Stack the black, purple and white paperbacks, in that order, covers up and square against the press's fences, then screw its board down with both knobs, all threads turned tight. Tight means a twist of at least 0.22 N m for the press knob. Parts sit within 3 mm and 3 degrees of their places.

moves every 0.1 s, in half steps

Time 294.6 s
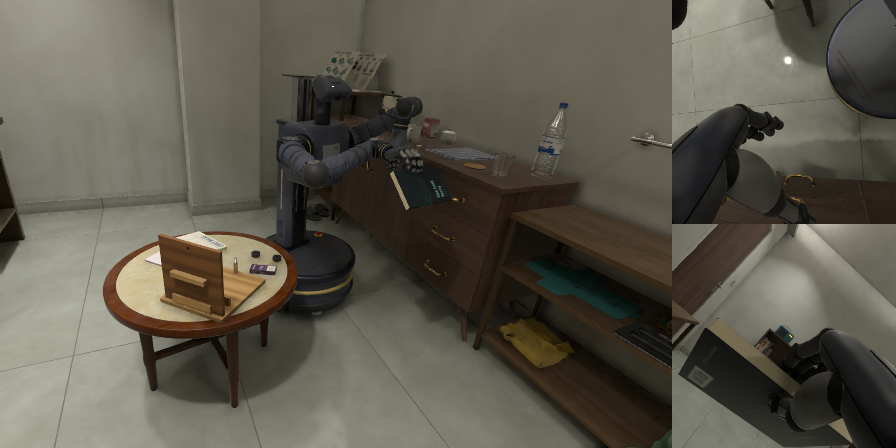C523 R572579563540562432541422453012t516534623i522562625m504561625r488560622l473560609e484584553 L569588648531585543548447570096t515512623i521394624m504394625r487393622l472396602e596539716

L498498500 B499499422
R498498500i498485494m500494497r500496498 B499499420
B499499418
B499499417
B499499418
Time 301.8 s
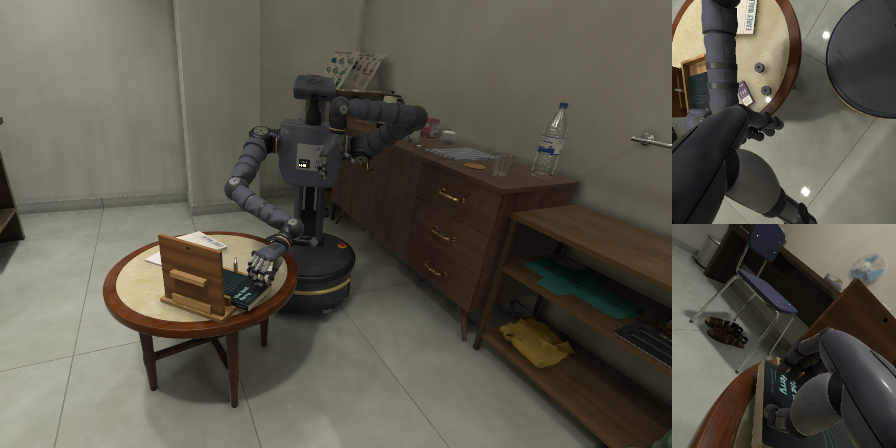C523 R455663501477587457460451423036t515521624i521572625m504573626r488572621l472575609e414617592 L508588591553585504585447508096t515512623i521394624m504394625r487393622l472396602e577539614

R500528454504506498500
R466526486
R442518507
R440508516
R448502517t499500500
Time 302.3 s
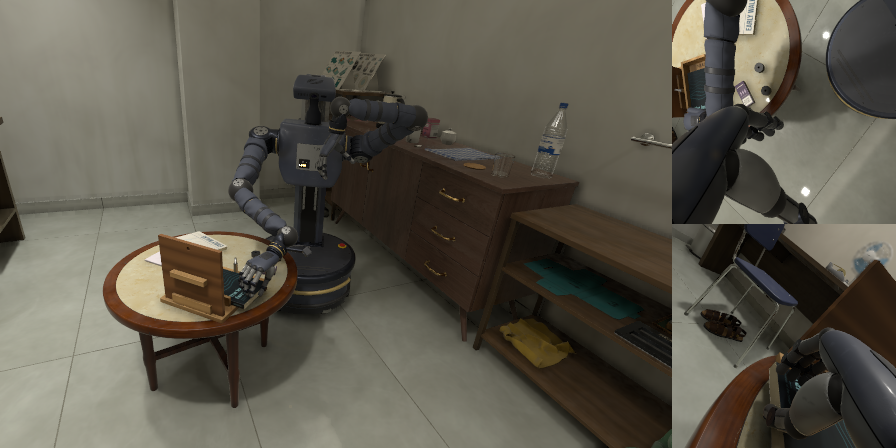C523 R447668497477588459457453423036t516521624i521572625m504573626r488572621l472575609e413619593 L508588591553585504585447508096t515512623i521394624m504394625r487393622l472396602e577539614

R461500513e456496504
R473500510
R477500507
R485502506t498500500
R492502503
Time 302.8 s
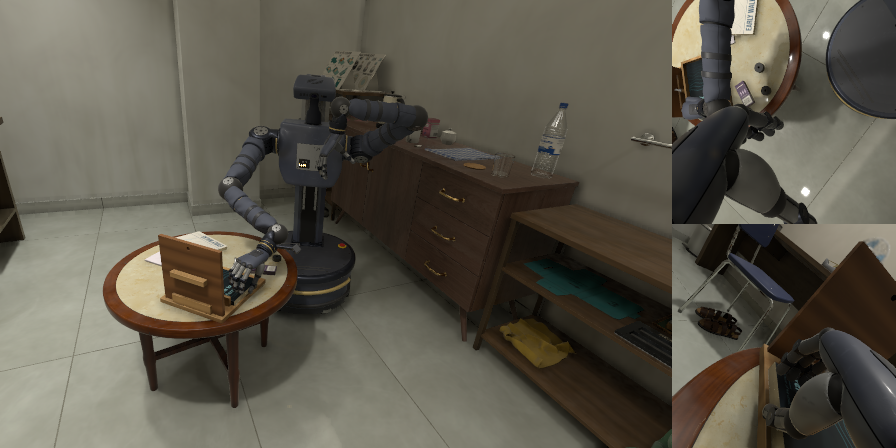C523 R440668499478588458457453423036t517522624i521572625m504573626r488572621l472575609e404619594 L508588591553585504585447508096t515512623i521394624m504394625r487393622l472396602e577539614

hold
Rt496499500
R498500500
R514488496
R532470496t495497500i500502500m500502500r500503501l500503500
R539442509502502500500t498489500i500511500m500510500r500511501l500511500
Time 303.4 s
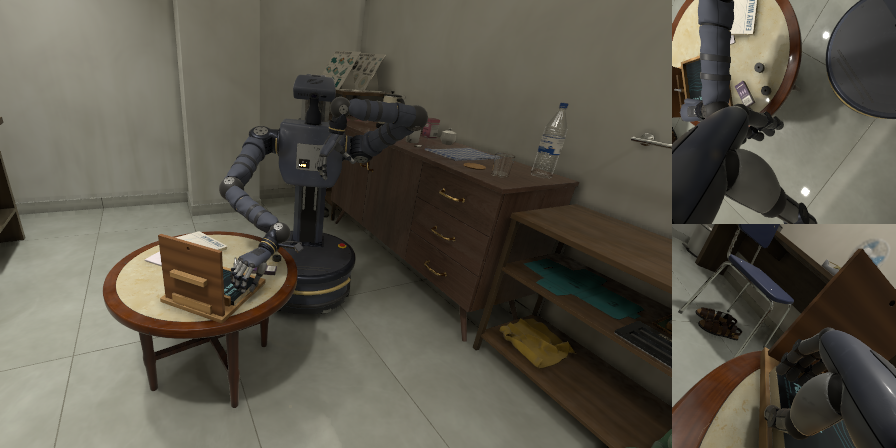C523 R443665499477588459457453423037t513521624i521572625m504573626r488573621l472575609e406618593 L508588591553585504585447508096t515512623i521394624m504394625r487393622l472396602e577539614

R536424528504504498500t501481500i500519500m500519500r500515501l500517499
R533442554511510491500t502476500i500524500m500520501r500524500l500520496e495480493
R536482578518518486500t502477499i500519500m500522500r500522499l500517494e502498500
R542506589522522483500t501476493i500524492m500525494r500522496l500522487e511514505
R542514593524522481500t501478490i500522488m500528487r500524490l499521485e517522506
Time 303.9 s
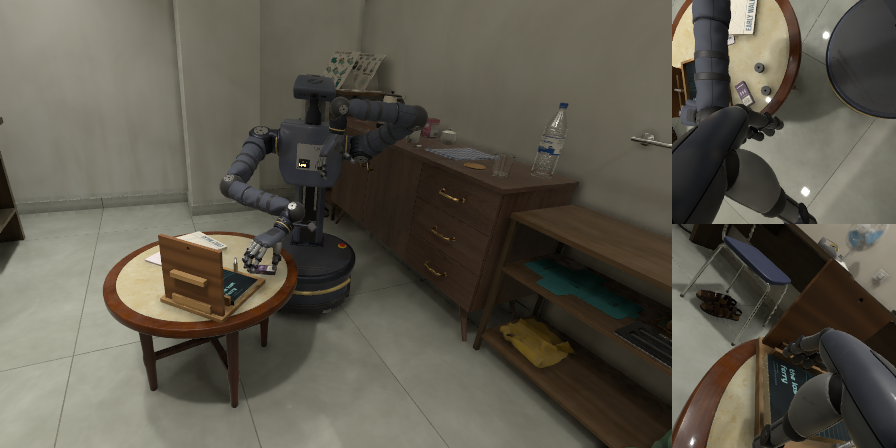C523 R453655515482594471444466424096t515488623i521603625m503604625r488604621l472604603e407616592 L508588591553585504585447508096t515512623i521394624m504394625r487393622l472396602e577539614

R540516594524522481500t502476485i500526483m501524485r500523487l498519484e519524508
R540516594524522481500t500483487i500516488e521528509
R538516588522522483500t501489491i500510492m500509493r500507494e524530511
R532514578520520485500t500496496r500506495l499504495e519520508
R523510551515512490500t499499499e510506503
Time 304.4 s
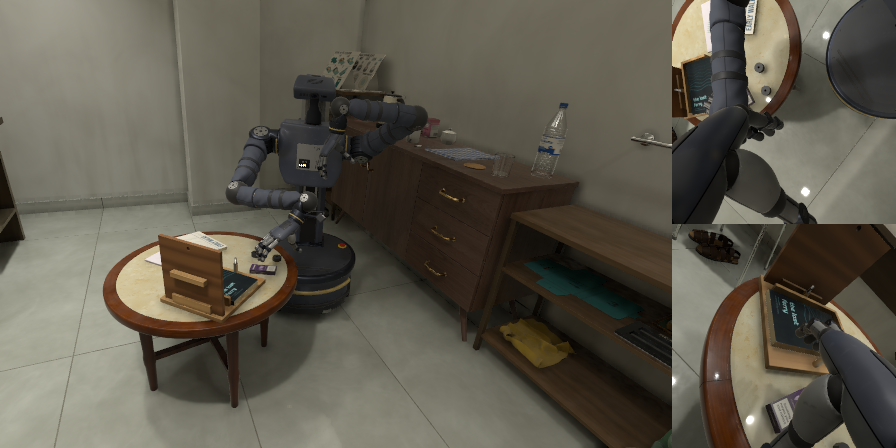C523 R464659540495600492426491433096t516464607i521629607m504630609r488627607l470623586e412622595 L508588591553585504585447508096t515512623i521394624m504394625r487393622l472396602e577539614

R509506521t499500499
hold
hold
hold
B500500503
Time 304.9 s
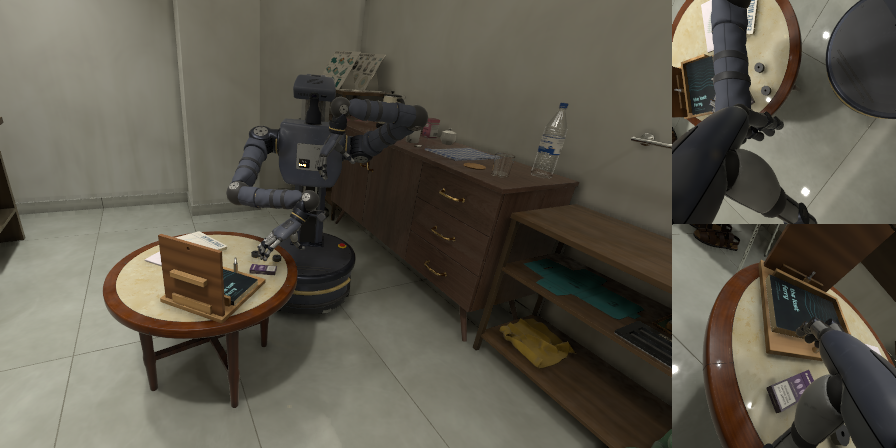C523 R465660543497600495425495434096t515464606i521629607m504630608r488631605l470624585e412622595 L508588591553585504585447508096t515512623i521394624m504394625r487393622l472396602e577539614

B500500510
B500500518
B500500527
R502500500 B500500535
L502500502 B500500542
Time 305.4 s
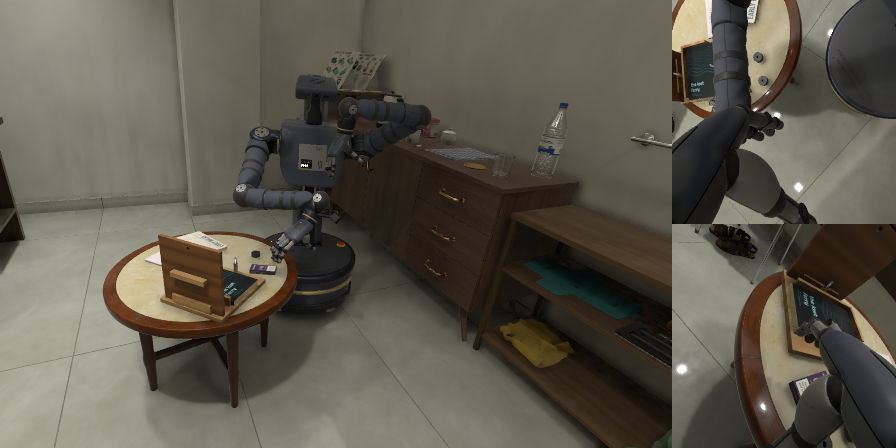C523 R478660542498600495431495428096t515464606i521629607m504630608r488631605l470624585e420622590 L516588594552585509583447516096t515512623i521394624m504394625r487393622l472396602e582539622

B500500548
B500500555
R502498502 B500500561
B500500567
B500500571
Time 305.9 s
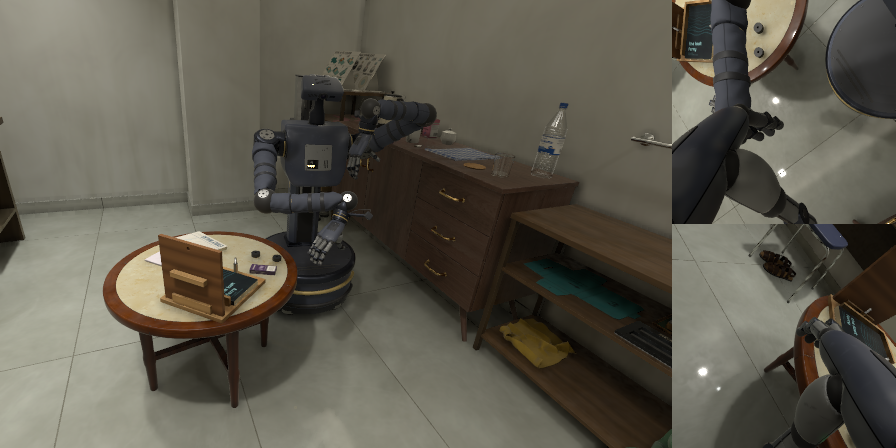C523 R511660546499600495449495414096t515464606i521629607m504630608r488631605l470624585e442622580 L536588606549585520578447534096t515512623i521394624m504394625r487393622l472396602e594539647

R500500500 B500500575
B500500578
B500500580
B501500582
B501500583
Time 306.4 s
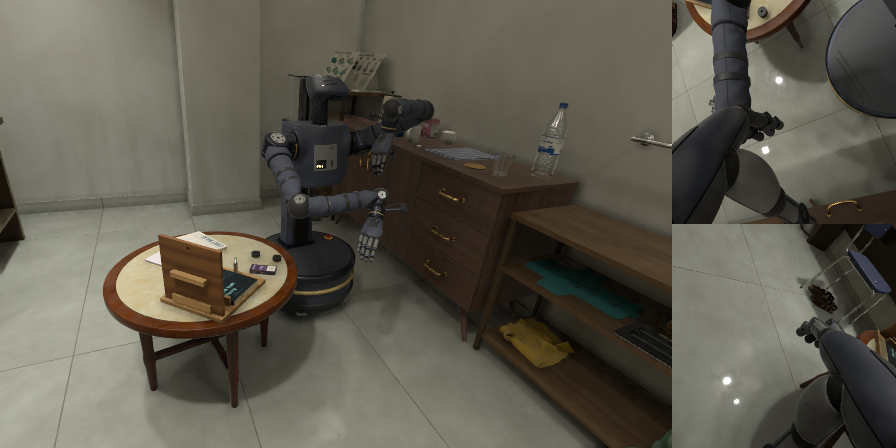C523 R551660562500600495477495403096t515464606i521629607m504630608r488631605l470624585e474622574 L557588627540585534564447556096t515512623i521394624m504394625r487393622l472396602e600539682

B500500583
B500500582
L500498502 B500500580
B500500577
B500500574
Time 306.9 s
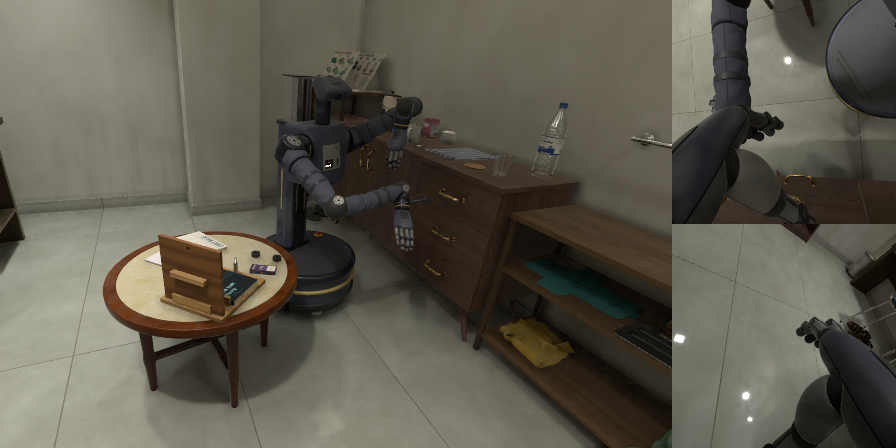C523 R584660590502600495508495400096t515464606i521629607m504630608r488631605l470624585e508622578 L571588654528585545544447573096t515512623i521394624m504394625r487393622l472396602e595539720

B500500570
B500500565
B500500559
L498500498 B500500553
B500500546
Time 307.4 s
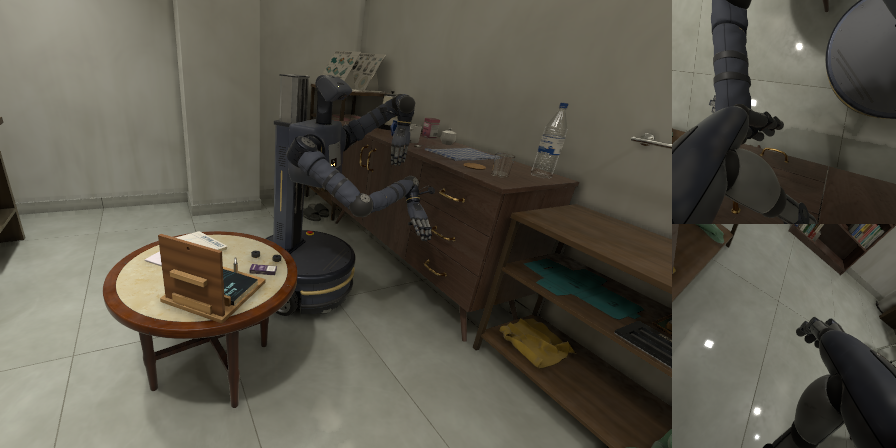C523 R603660617503600495530495405096t515464606i521629607m504630608r488631605l470624585e533622589 L576588676517585550527447581096t515512623i521394624m504394625r487393622l472396602e583539747

L500500498 B501500539
R500500498 B501500532
B500500524
B500500515
R498498498 L498498498 B500500507
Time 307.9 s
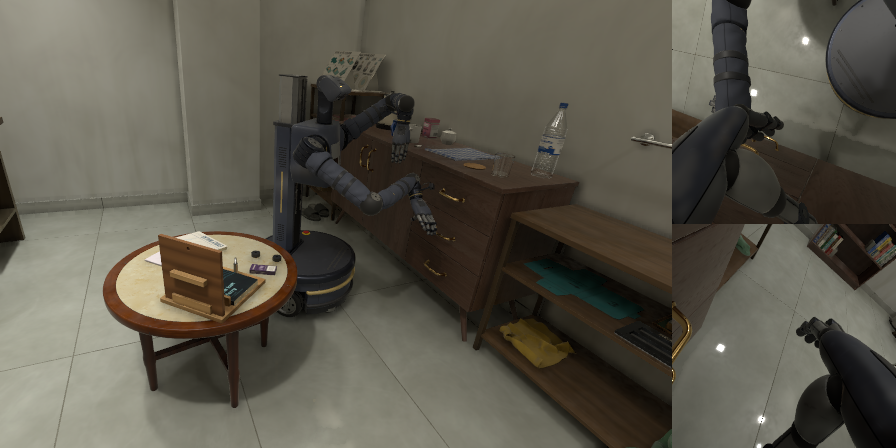C523 R609659629503600496539495408096t515464606i521629607m504630608r488631605l470624585e543622595 L576588685513585551519447583096t515512623i521394624m504394625r487393622l472396602e576539758

B497500502
L500500498 B491500500
B482500499
R498498500 B474500499
B466500498
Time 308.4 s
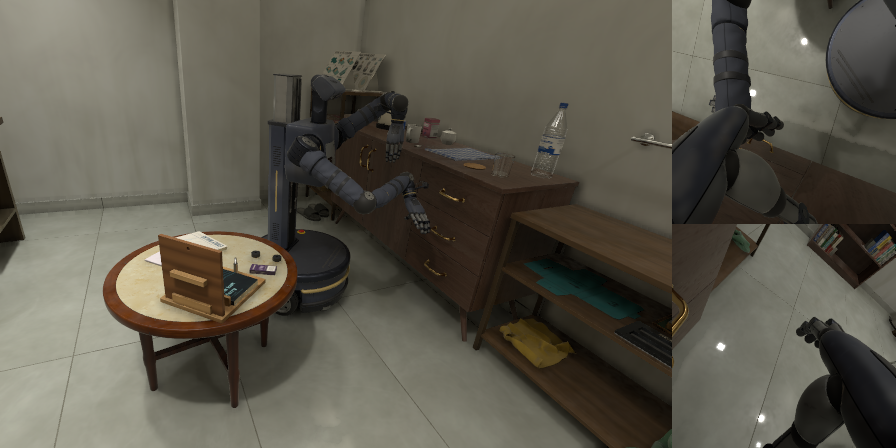C523 R601660632503600496539495408096t515464606i521629607m504630608r488631605l470624585e537622598 L568588688512585551519447583096t515512623i521394624m504394625r487393622l472396602e569539760

B459500498
B452500498
B446500499
B441500499
B437500499
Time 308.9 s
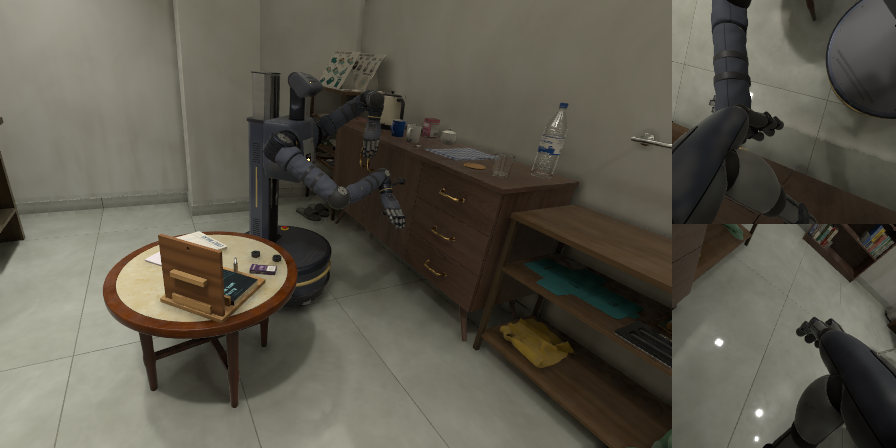C523 R573660640503600496539495408096t515464606i521629607m504630608r488631605l470624585e511622606 L541588696513585551519447583096t515512623i521394624m504394625r487393622l472396602e543539768

B434500499
B431500500
B430500500
B430500499
B430500499
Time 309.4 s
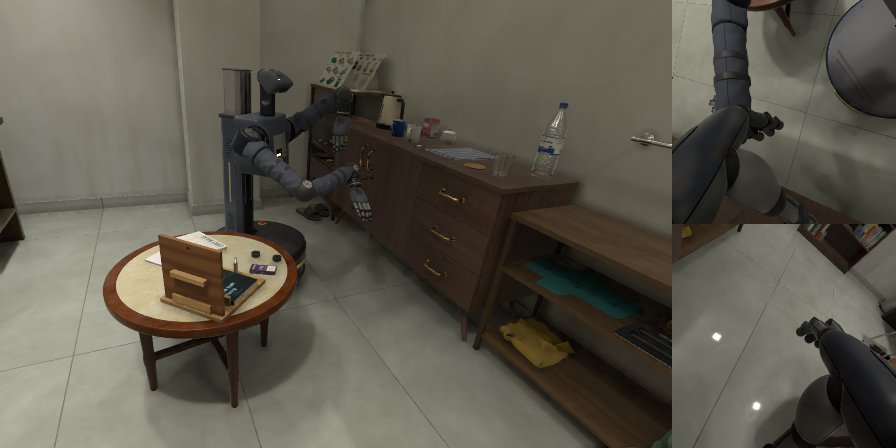C523 R537660652503600496539495408096t515464606i521629607m504630608r488631605l470624585e475622617 L505588708513585551519447583096t515512623i521394624m504394625r487393622l472396602e508539780

B432500499
B435500500
B438500500
B443500500
B449500499
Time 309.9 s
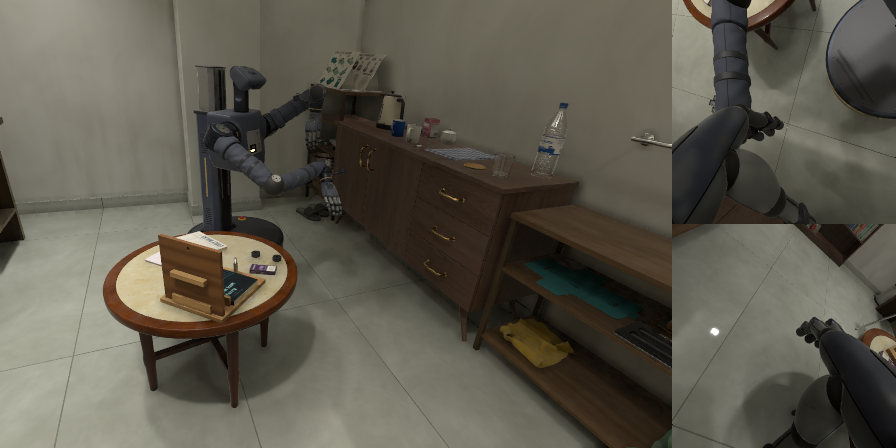C523 R505659662504600496539495408096t515464606i521629607m504630608r488631605l470624585e442622628 L472588718513585551519447583096t515512623i521394624m504394625r487393622l472396602e475539790

B455500499
B462500499
B469500500
B477500500
B486500500
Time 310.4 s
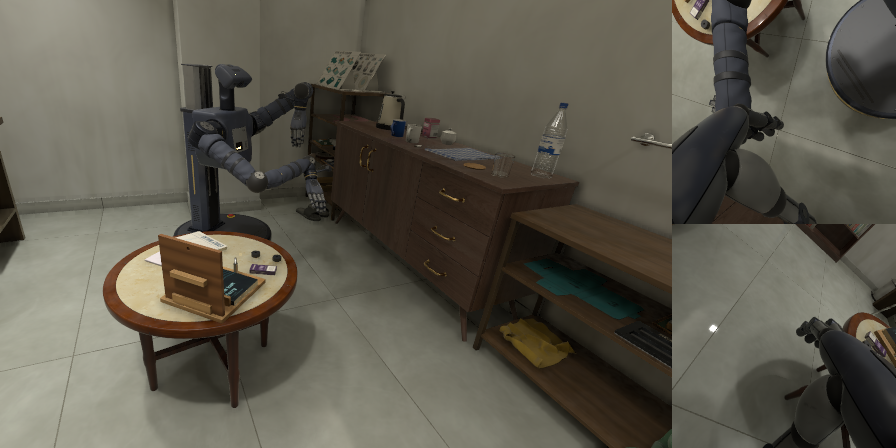C523 R488659667504600496538495408096t515464606i521629607m504630608r488631605l470624585e423622634 L456588723513585551519447583096t515512623i521394624m504394625r487393622l472396602e457539796

B494500500
B499500497
B500500489
B500500479
B500500469
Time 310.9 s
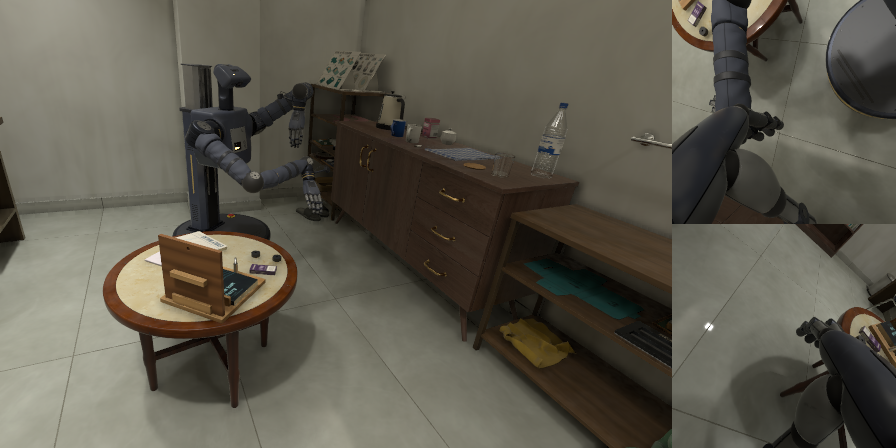C523 R484659662503600495534495406096t515464606i521629607m504630608r488631605l470624585e418622632 L455588719515585550523447582096t515512623i521394624m504394625r487393622l472396602e457539793

R500500498 L500500498 B501500461
B500500453
R498500498 L500500498 B500500445
B500500438
R500500498 B500500433
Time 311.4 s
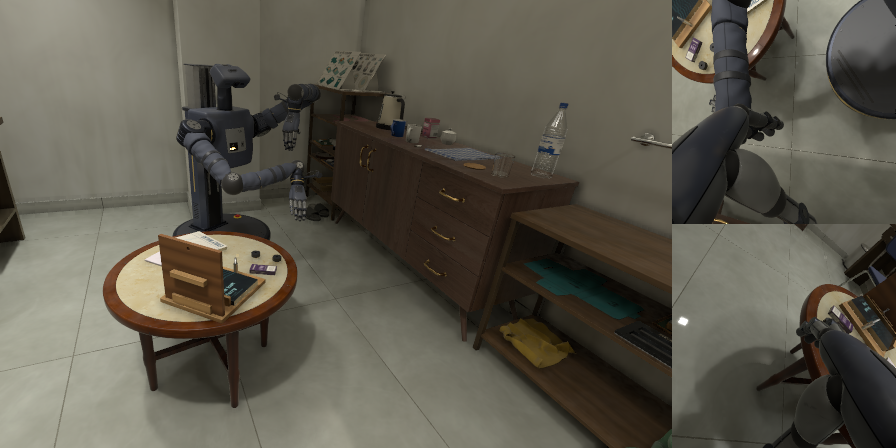C523 R469660637502600495515495401096t515464606i521629607m504630608r488631605l470624585e400623622 L452588699525585546539447575096t515512623i521394624m504394625r487393622l472396602e469539773

B500500429
B500500424
R498500500 B500500421
B500500420
B500500419
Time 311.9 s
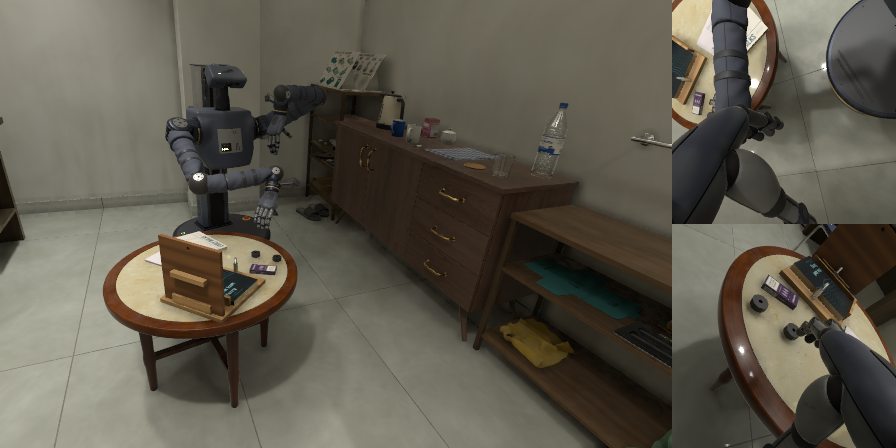C523 R439660608501600495485495401096t515464606i521629607m504630608r488631605l470624585e368623614 L440588672537585537559447561096t515512623i521394624m504394625r487393622l472396602e478539739

B500500419
B500500421
B500500424
B500500427
B500500432
